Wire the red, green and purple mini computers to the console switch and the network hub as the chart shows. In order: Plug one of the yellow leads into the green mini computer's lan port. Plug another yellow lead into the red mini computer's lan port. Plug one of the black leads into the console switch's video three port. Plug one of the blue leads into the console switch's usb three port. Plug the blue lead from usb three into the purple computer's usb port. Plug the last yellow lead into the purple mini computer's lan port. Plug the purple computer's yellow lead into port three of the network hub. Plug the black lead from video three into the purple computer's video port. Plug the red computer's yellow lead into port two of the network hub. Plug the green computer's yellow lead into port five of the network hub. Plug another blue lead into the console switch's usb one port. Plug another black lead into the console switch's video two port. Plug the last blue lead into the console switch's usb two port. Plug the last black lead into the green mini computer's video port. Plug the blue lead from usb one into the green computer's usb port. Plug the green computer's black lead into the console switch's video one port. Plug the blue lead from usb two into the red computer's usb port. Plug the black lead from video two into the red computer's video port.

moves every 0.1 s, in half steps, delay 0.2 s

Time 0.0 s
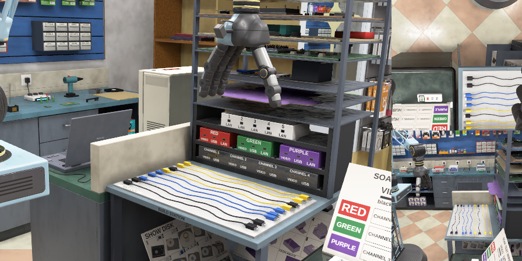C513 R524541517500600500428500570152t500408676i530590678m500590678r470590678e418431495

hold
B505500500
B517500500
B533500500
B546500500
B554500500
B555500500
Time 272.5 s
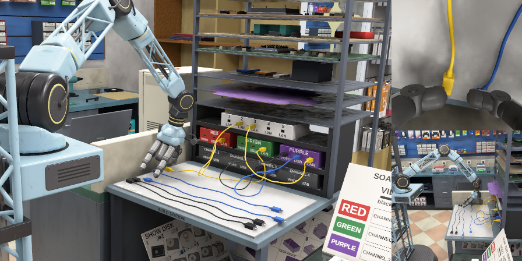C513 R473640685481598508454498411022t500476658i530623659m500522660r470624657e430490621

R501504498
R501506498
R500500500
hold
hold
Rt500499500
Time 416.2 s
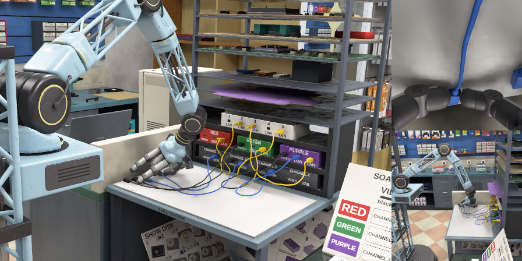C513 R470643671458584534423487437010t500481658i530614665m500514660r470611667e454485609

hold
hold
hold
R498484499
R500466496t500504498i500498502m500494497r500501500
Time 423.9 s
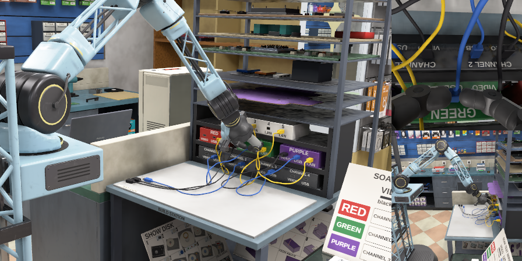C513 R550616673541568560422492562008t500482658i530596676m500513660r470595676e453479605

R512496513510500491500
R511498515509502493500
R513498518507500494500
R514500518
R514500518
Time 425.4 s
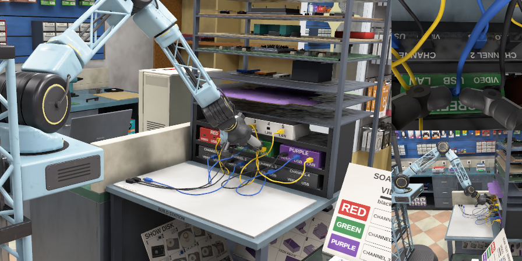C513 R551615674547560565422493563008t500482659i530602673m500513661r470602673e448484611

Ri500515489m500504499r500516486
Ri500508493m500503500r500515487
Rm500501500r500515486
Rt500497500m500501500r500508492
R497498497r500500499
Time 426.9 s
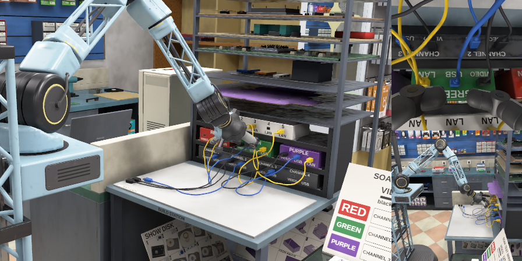C513 R545610666547560565422493563022t500476658i530622660m500521660r470625657e444477608

R494492493497500501500
R487486484492500503500
R481478478484502502500
R480476475477502504500
R481474478472502506500i500504496
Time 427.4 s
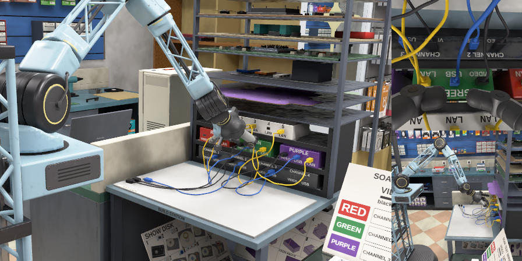C513 R543608663546564561423495563022t500476658i530622660m500521660r470625657e442472605

R483474476469504508500
R486478480474502507500i500505495
R487486484478502507500i500506494
R490490486479502505500i500505495
R494490489481502504500i500504496
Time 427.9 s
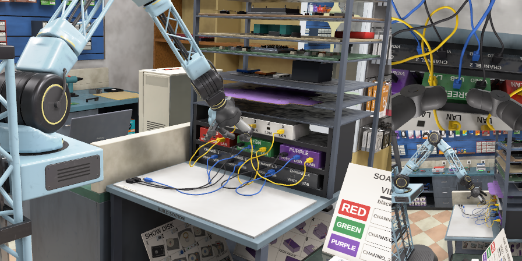C513 R538603658544578544424506565022t500477658i530622659m500521660r470625657e443460592

R495490492486502503500
R496490494490500503500
R496492494493500502500
R493492495492500503500
R493496495
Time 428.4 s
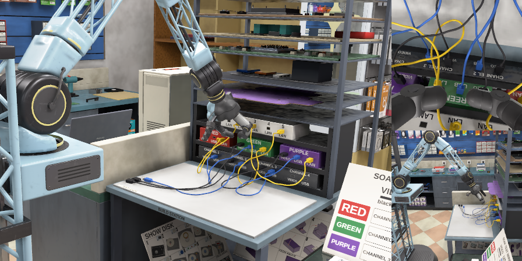C513 R537600656544583534424513564022t500477658i530622659m500521660r470625657e456455577

hold
hold
hold
hold
hold
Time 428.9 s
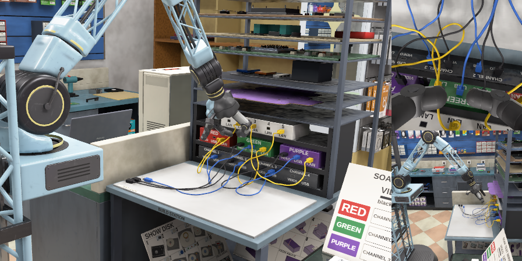C513 R536600655542585532424514564022t500477658i530622659m500521660r470625657e460454572

R485492484500502500500
R470482467501504503500
R457476456503512508500
R452480456506520513500
R451488460508526518500
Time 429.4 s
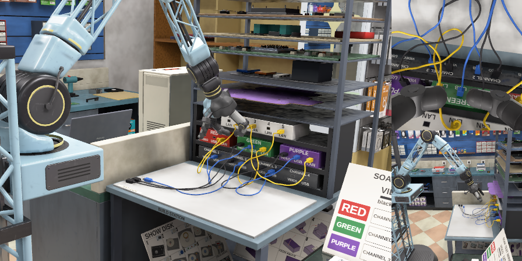C513 R532597651542585532426512566022t500477658i530622659m500521660r470625657e457452571

R449492466509528521500
R448496469509528521500
R448498474509526521500
R448502480509526523500
R451504483509528523500
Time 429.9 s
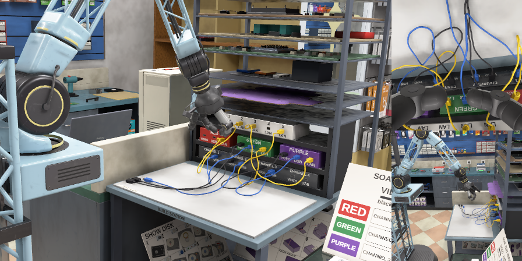C513 R517595641535589530444494583022t500477658i530622659m500521660r470625657e452444559

R451510488510528523500
R448512491510526523500
R449512493509526523500
R450514496508524524500
R452518503508524524500
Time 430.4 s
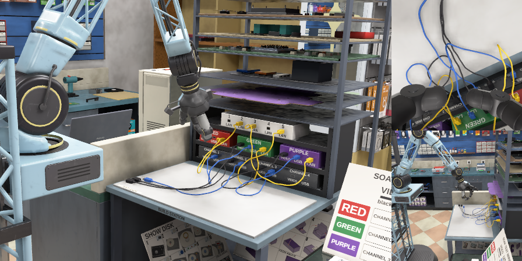C513 R504597637524592531469478592022t500477658i530622659m500521660r470625657e453442554

R454522502508526524500
R452522503510526525500
R451524505510524525500
R452524507508524524500
R454526508508524524500
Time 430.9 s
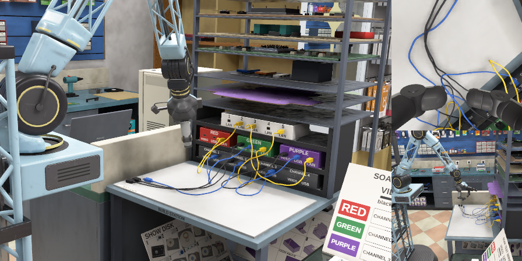C513 R492601638513593533494467594022t500477658i530622659m500521660r470625657e457443552

R453528510510524525500
R457530507510524525500
R459530508508524524500
R456530509507522526500
R458530510509522527500
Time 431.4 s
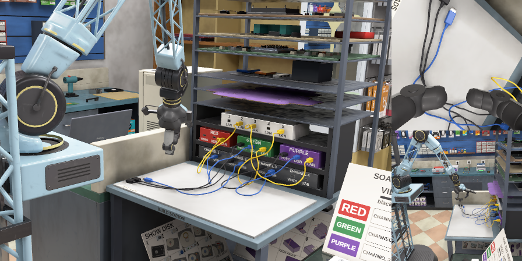C513 R479609641500592539526462589022t500477658i530622659m500521660r470625657e468449552

R461532507509524527500
R461532507509524527500
R459534506508522524500
R463532503508522524500
R463532501509522527500
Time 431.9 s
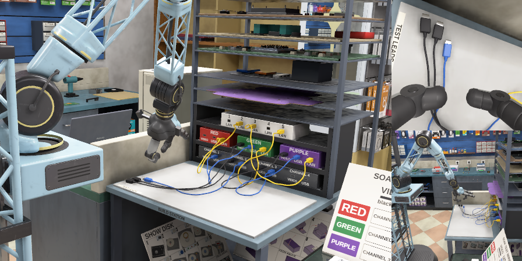C513 R469616643489588546550465579022t500477658i530622659m500521660r470625657e479456550

R466532500509524527500
R468534501509524527500
R468532501508522524500
R470530501508520524500
R475530499507518522500
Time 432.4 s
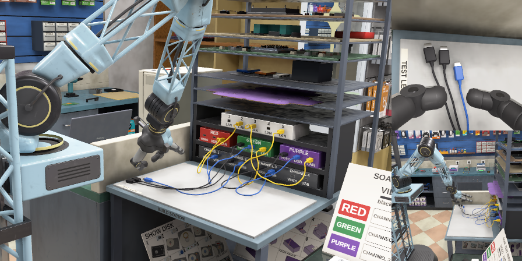C513 R460625644480581555572474564022t500477658i530622659m500521660r470625657e496471546

R478528502507516520500
R482530508506510513500
R485530511503506508500
R490520509501502503500
hold
